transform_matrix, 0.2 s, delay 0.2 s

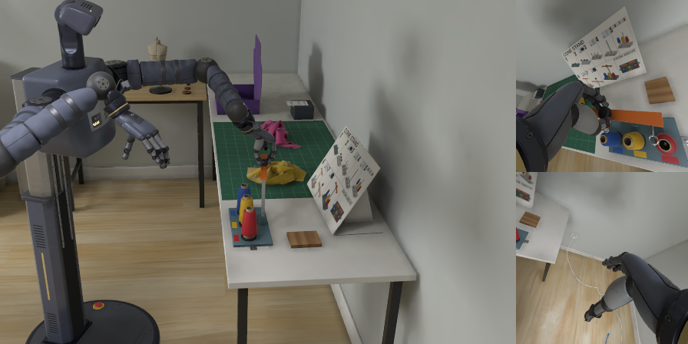R 439 -321 1248, 0 0 -100, 100 0 0, 96, tips 15 -12 123, 21 106 124, 4 106 125, -13 107 122, -28 104 102. L 638 201 1049, -1 0 -100, -69 -72 0, 19, tips 16 -29 124, 24 -62 125, 6 -64 125, -10 -40 59, -21 -39 54. Base. Camera 1103 -1666 1903, -23 88 -42, 96 26 2
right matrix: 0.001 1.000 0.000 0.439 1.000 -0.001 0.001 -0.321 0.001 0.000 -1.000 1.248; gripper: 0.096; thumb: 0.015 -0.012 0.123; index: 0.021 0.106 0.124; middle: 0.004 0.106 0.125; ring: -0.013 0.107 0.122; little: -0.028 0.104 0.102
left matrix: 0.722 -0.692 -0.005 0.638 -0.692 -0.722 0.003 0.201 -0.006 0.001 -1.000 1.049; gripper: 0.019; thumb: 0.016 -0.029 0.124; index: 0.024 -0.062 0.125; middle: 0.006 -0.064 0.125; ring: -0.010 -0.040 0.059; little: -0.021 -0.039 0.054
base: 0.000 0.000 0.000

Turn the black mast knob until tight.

right matrix: 0.000 1.000 0.000 0.440 1.000 0.000 0.001 -0.321 0.001 0.000 -1.000 1.248
left matrix: -0.025 -1.000 -0.006 0.637 -1.000 0.025 0.004 0.200 -0.004 0.006 -1.000 1.049; gripper: 0.004; thumb: 0.017 -0.059 0.112; index: 0.022 -0.048 0.120; middle: 0.006 -0.049 0.119; ring: -0.011 -0.042 0.056; little: -0.021 -0.041 0.051
